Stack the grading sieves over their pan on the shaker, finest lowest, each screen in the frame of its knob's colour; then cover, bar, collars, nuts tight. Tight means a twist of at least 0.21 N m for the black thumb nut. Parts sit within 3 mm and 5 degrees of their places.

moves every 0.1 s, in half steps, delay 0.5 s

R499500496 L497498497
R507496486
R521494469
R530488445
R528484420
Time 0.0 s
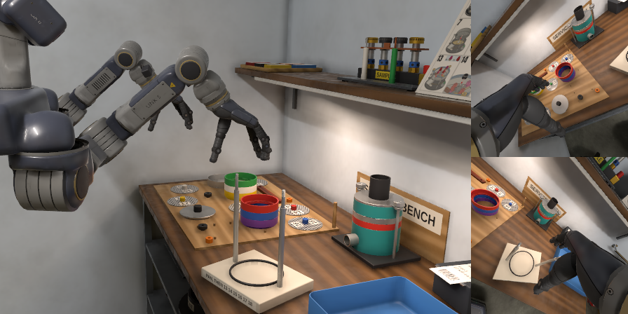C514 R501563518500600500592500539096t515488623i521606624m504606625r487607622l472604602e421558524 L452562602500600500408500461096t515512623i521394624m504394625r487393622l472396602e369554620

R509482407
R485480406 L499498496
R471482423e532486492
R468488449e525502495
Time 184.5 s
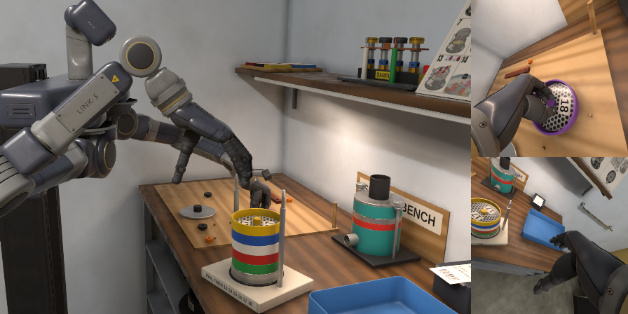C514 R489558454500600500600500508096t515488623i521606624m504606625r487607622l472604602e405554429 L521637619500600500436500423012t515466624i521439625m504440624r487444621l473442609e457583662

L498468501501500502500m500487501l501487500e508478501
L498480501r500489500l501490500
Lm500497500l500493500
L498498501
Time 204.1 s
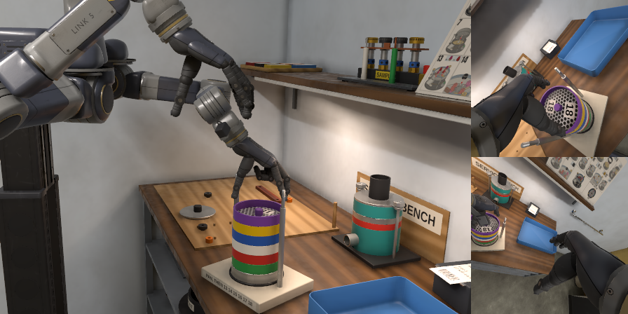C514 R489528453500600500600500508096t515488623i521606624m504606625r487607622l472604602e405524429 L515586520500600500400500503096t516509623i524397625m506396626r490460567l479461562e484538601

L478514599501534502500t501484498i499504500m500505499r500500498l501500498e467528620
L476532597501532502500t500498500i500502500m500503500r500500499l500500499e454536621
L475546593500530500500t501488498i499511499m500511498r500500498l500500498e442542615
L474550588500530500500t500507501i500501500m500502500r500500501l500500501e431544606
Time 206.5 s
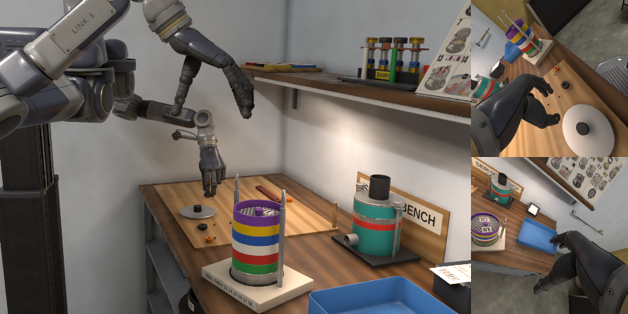C514 R489528454500600500600500508096t515488623i521606624m504606625r487607622l472604602e405524429 L477620626500600500476500597048t515484625i523422626m506422625r490460566l478461560e402558677

hold
hold
hold
hold
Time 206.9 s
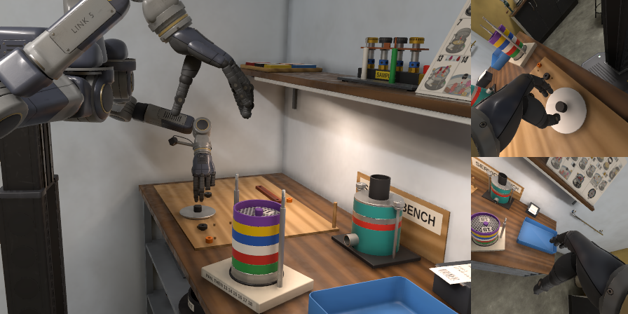C514 R489528454500600500600500508096t515488623i521606624m504606625r487607622l472604602e405524429 L470627637500600500491500600048t515484625i523422626m506422625r490460566l478461560e398558676

hold
hold
L499500498
hold
hold
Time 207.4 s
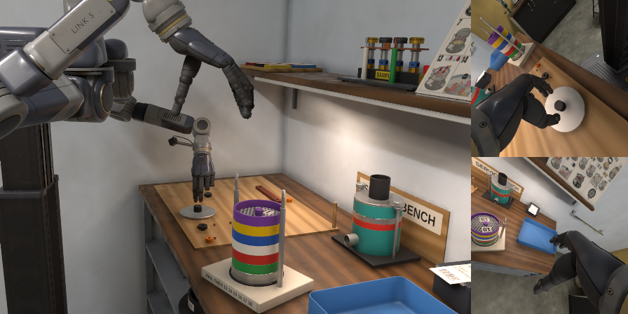C514 R489528454500600500600500508096t515488623i521606624m504606625r487607622l472604602e405524429 L470627638500600500491500600048t515484625i523422626m506422625r490460566l478461560e398558676

hold
L497518500t500497499i500502500m500501500
L497536500t501487498i500506499m500505499r500500498l501500498
L497540500t500496500i500502500m500501500r501500500l501500500
L498536501t500488498i500506499m500506499r500500499l500500499
L498522501t499505501i500500501m500500501r500500501l500500501
hold
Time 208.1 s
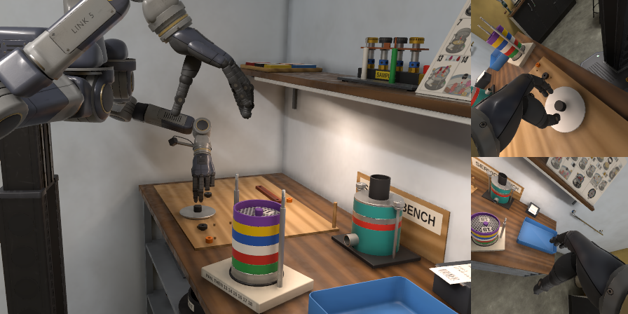C514 R489528454500600500600500508096t515488623i521606624m504606625r487607622l472604602e405524429 L470628638500600500491500600048t515484625i523422626m506422625r490460566l478461560e398558676

Li500498500
hold
hold
hold
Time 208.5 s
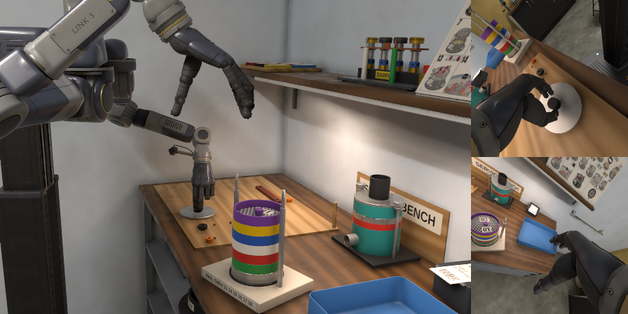C514 R489528454500600500600500508096t515488623i521606624m504606625r487607622l472604602e405524429 L470636638500600500491500600032t515474623i523428625m506427625r490460565l479461559e399563674

Lt500490500i500508500m500509500
Lt500487500i500511500m500512500
Lt500491500i500511500m500512500
Lt500495500i500505500m500506500
Lt501494498i500502499m500502499
Lt502482494i499506497m500505496r500500498l500500498
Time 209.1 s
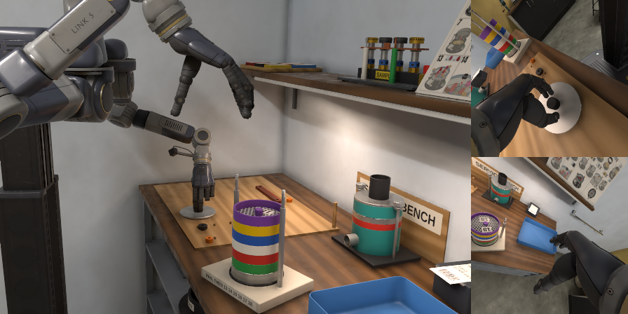C514 R489528454500600500600500508096t515488623i521606624m504606625r487607622l472604602e405524429 L470636638500600500491500600041t515481625i523426625m506425625r490460566l479461560e399563674

Lt503474490i498510496m499509494r500500497
Lt503475491i498512496m499511495r500500497l501500497
Lt503475491i498514496m499512495r500500497
L499496498t503475490r500500497l501499498
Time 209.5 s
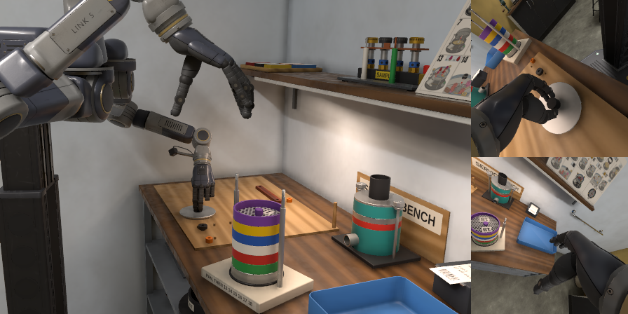C514 R489528454500600500600500508096t515488623i521606624m504606625r487607622l472604602e405524429 L470636638500600500491500600021t515472625i524434625m506436626r490460566l479461560e399563674

L499492498r500500497l501500498e501492504
L498488501r500500497l500500498e499490506
L497474500e495486507
L501458494499498498500i498515495r500499497l500500498e496482508
L512448480500492500500
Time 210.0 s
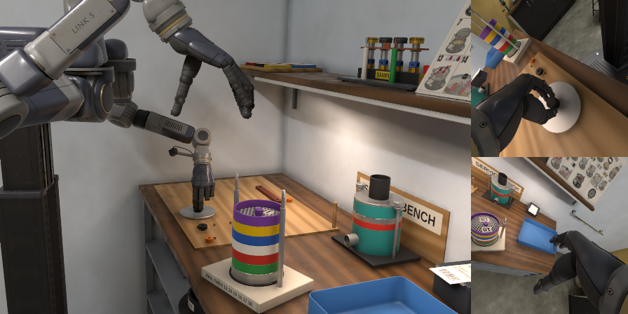C514 R489528454500600500600500508096t515488623i521606624m504606625r487607622l472604602e405524429 L470636638500600500491500600019t515469624i524434625m506436625r490460562l479461557e399563674

L525442458500484500500t502476490l500499498
L537438441500476500500
L542438429500472500500r499499499l500499499e532484510
L543436423499472498500e542480510
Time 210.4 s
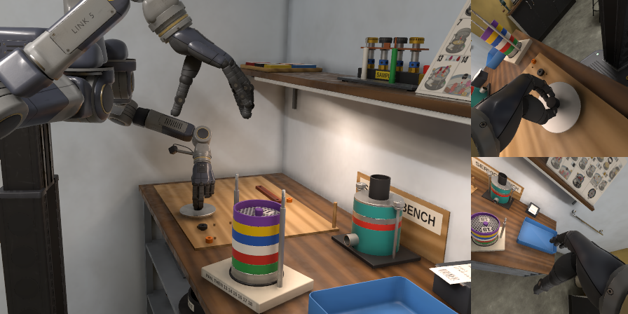C514 R489528454500600500600500508096t515488623i521606624m504606625r487607622l472604602e405524429 L470632637500600500491500600019t515469624i524434625m505436625r490460559l479460554e399559675

L541434424499470498500e546480509
L540434423500470500500r500498499l500499499e559476509
L539434421500470500500e570472507
L538434420497468500500e578468500
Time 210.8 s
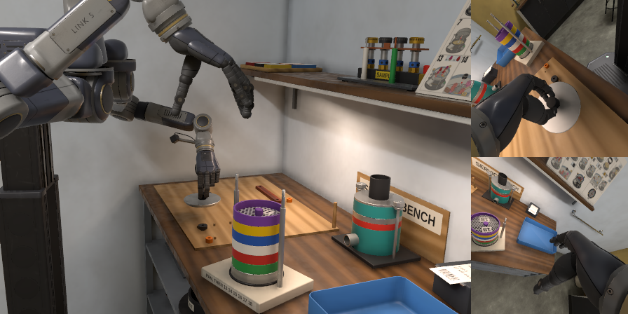C514 R489528454500600500600500508096t515488623i521606624m504606625r487607622l472604602e406524429 L477619627500600500477499597019t515469624i524434625m505436625r490459557l478459552e403556677

L536436421497468500500
L533436421500470500500
L532434419500470500500
L531434418499468498500
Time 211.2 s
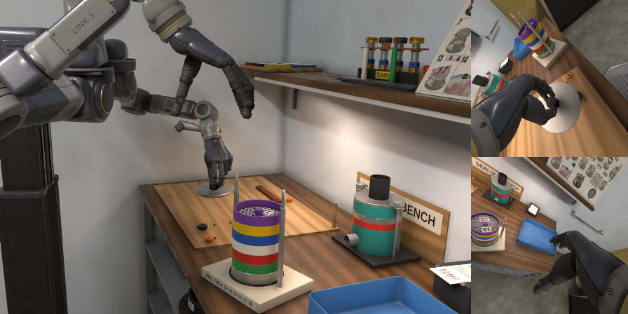C514 R489528454500600500600500508096t515488623i521606624m504606625r487607622l472604602e405524429 L485607612500600501459499591019t515469623i524434625m505436625r490458556l478459551e413552679

L529434419497468500500e601454453
L529434419498468501500
L528434417500468500500
L524438416499470498500
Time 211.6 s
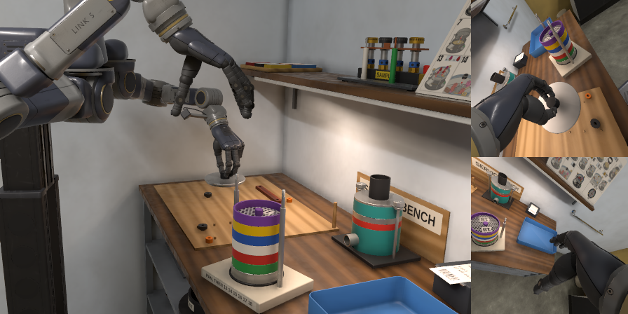C514 R489528454500600500600500508096t515488623i521606624m504606625r487607622l472604602e405524429 L495591592500600501437499578019t515469623i524434625m505436625r490457556l478458551e438542676

L524444413499468498500e582446407
L523454406500466500500e576444391
L521466400500466500500e567458377
L520480398500464500500e555474369
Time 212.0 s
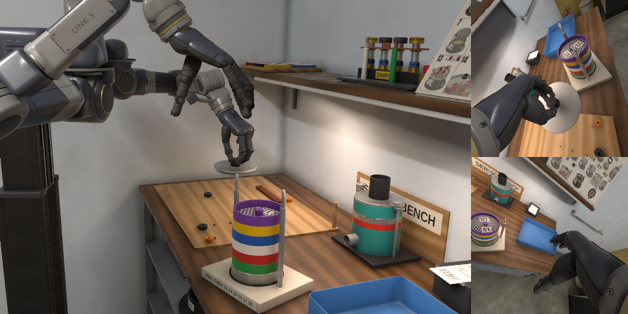C514 R489528454500600500600500508096t515488623i521606624m504606625r487607622l472604602e405524429 L502577574500600500421499561019t514469623i524434625m505436625r490457556l478458551e461532663

L519490397499464498500e540476366
L515504399499466498500e527490369
L513520406499468498500e515502376
L507554430500476500500
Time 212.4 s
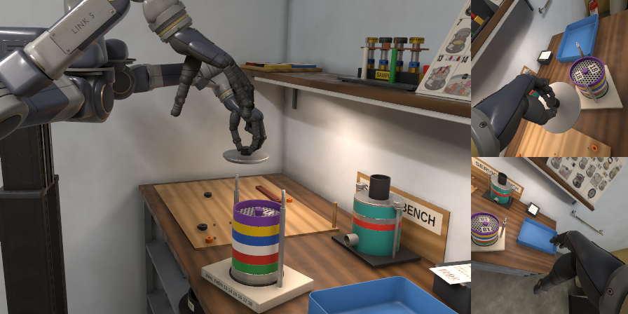C514 R489528453500600500600500508096t515488623i521606624m504606625r487607622l472604602e405524429 L508566557500600500409500542019t514469623i524434625m505436625r490457556l478458551e474523646

L504578455499484498500
L501574479499492498500
L498554494499496498500e500526482
L497528500
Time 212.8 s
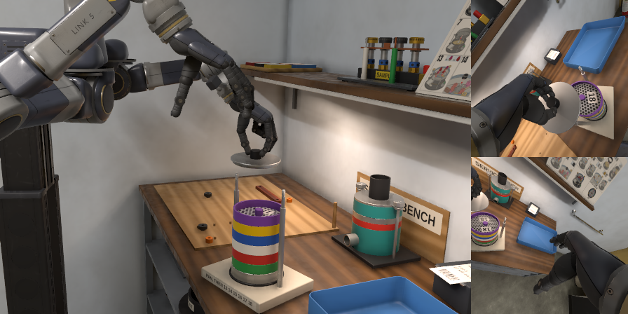C514 R489528453500600500600500508096t515488623i521606624m504606625r487607622l472604602e405524429 L513564533500600500401500516019t514469623i524434625m505436625r490457556l478458551e484518617

L497508503
Lt503476492i497516495m501511496
hold
hold
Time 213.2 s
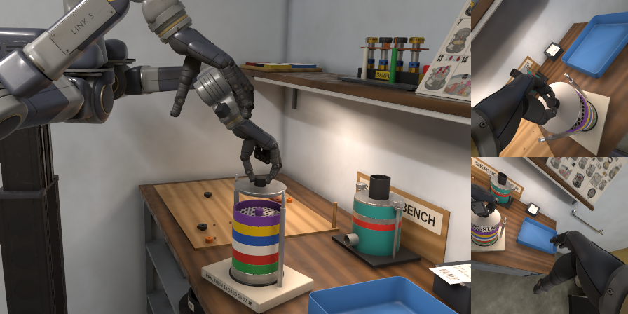C514 R489528453500600500600500508096t515488623i521606624m504606625r487607622l472604602e405524429 L515580521500600500400500502019t514469623i524434625m505436625r490457556l478458551e485526601

hold
hold
hold
Lt503475491i498514495m499510496
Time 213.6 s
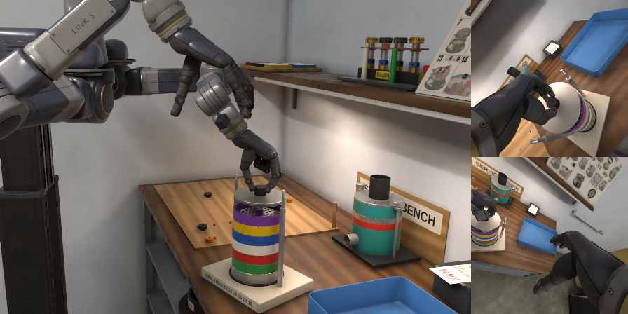C514 R489528453500600500600500508096t515488623i521606624m504606625r487607622l472604602e405524429 L515583521500600500400500502019t514469624i524434625m506436625r490457556l478458551e485527601

L495498504
hold
hold
hold
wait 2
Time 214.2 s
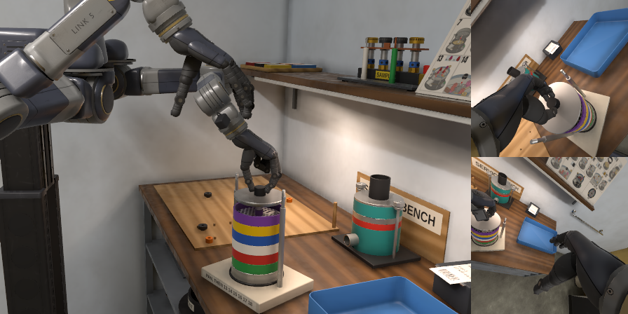C514 R489528453500600500600500508096t515488623i521606624m504606625r487607622l472604602e405524429 L515583521500600500400500502019t514470624i524435625m506436625r490457556l478458551e485527601

hold
L498508504506500501500
L498520504512500498500
L497524503509500498500
L497518500503500500500
L499510498
L497506497
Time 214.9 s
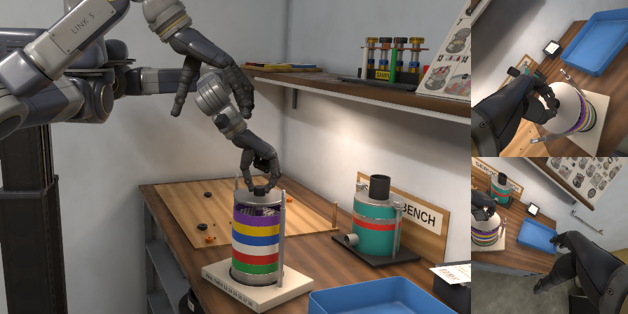C514 R489528453500600500600500508096t515488623i521606624m504606625r487607622l472604602e405524429 L514583522500600500400500502019t514470624i524435625m506436625r490457556l478458551e485527602

L497504503492500499500
L496504508484500500500
L496502508487500500500t504475491
L495500504
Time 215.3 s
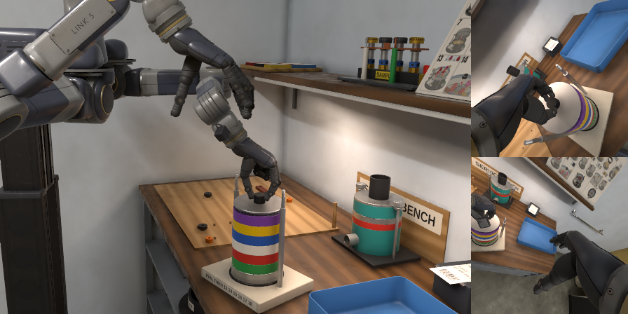C514 R489528453500600500600500508096t515488623i521606624m504606625r487607622l472604602e405524429 L514588522500600506400500502019t514470624i524435625m506436625r490457556l478458551e485529599

L496500501e500496500
L496502501e500494500
hold
hold
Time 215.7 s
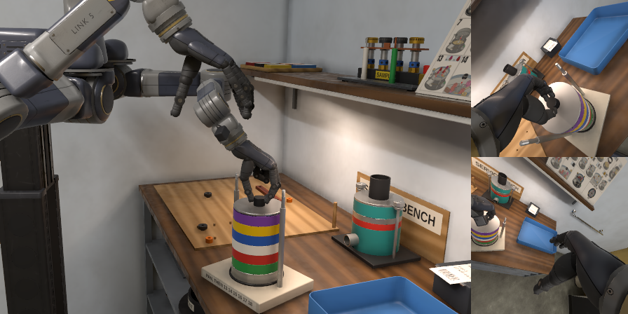C514 R489528453500600500600500508096t515488623i521606624m504606625r487607622l472604602e405524429 L514589522500600498400500502019t514470624i524435625m506436625r490457556l478458551e485531603

hold
Lt502487496i499508498m500505498
Lt499500500i500501500m500501500
Lt500501500i500499500m500498500
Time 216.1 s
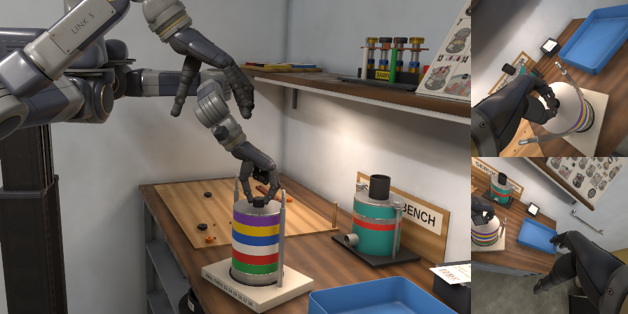C514 R489528453500600500600500508096t515488623i521606624m504606625r487607622l472604602e405524429 L514590522500600498400500502019t514470624i524435625m506436625r490457556l478458551e485530603

L498496501t500502500i500497500m500497500
L497484500t500503500i500496500m500496500
L498466501503500500500t500509500i500492500m500493500r500501502l500501501
L497458503t501510500i500492500m500491500r500504504l501503503
L497462503503500500500r500501505l500501504
L497476503r500501503l501501503
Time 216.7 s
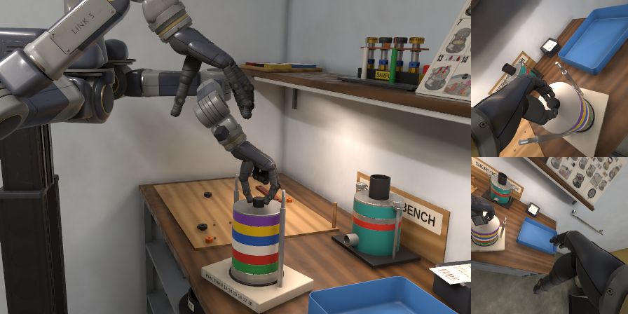C514 R489528453500600500600500508096t515488623i521606624m504606625r487607622l472604602e405524429 L514590522500600498400500502023t514472624i524433625m506435625r490457556l478458551e485530603

L498490501t500501500r500499505l501501505
hold
Ll500500504
Lr500500502
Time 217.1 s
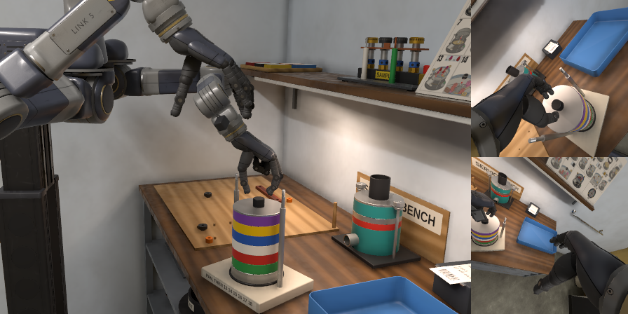C514 R489528453500600500600500508096t515488623i521606624m504606625r487607622l472604602e405524429 L514582522500600500400500502042t515482624i524424625m506425625r490460559l478460554e485527602

hold
Lr500501501
Lr500501501
L499496506t500499500
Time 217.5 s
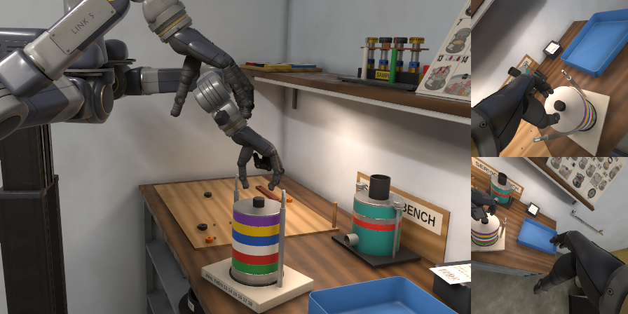C514 R489528453500600500600500508096t515488623i521606624m504606625r487607622l472604602e405524429 L514581522500600500400500502044t515483624i524424625m506424625r490459564l479461558e485526602

L507484521i500501500m500501500
L516472541500498500500e501480536
L528470565500496500500e499476552
L536474584500494500500
L536490594500494500500
L535506596500494500500e490506579
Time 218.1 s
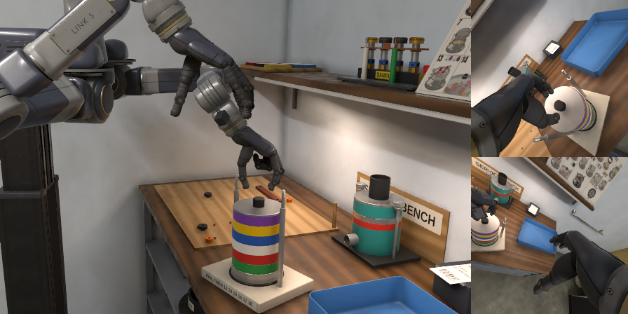C514 R489528453500600500600500508096t515488623i521606624m504606625r487607622l472604602e405524429 L514580522500600500400500502044t515483624i524424625m506424625r490460566l478461560e485526604

L533522594500494500500e486510574
L531530594500494500500e480514576
L528536594500494500500e478520570
L526536595500494500500e473518568
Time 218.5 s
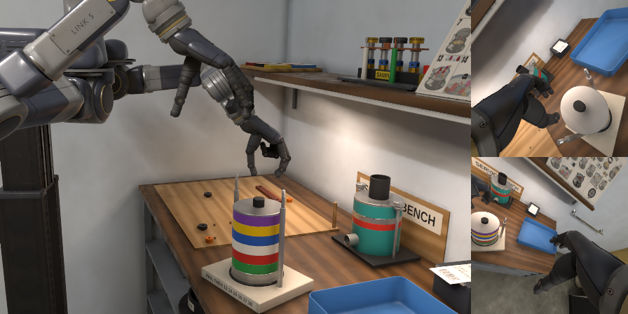C514 R489528453500600500600500508096t515488623i521606624m504606625r487607622l472604602e405524429 L520575535500600500400500499042t515482624i524424625m506425625r490460566l478461560e485523614

L525536593500494500500e471520565
L521538594500494500500e469522559
L521536594502494499500e466518556
L519536596502494499500e464520553
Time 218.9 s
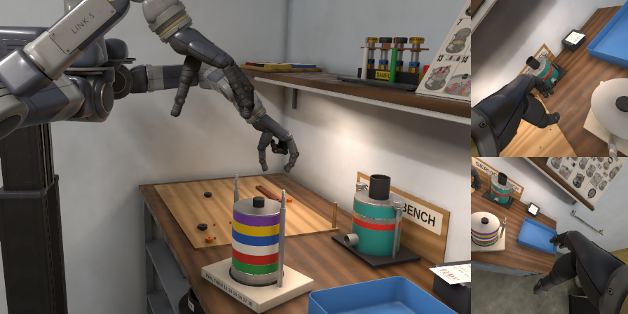C514 R489528453500600500600500508096t515488623i521606624m504606625r487607622l472604602e405524429 L528579556500600500400500495042t515482624i524424625m506425625r490460566l478461560e481525632

L518536597500494500500e459518554
L513538598499494498500e458516550
L510538598500492500500e460518543
L509536596500492500500e461520537
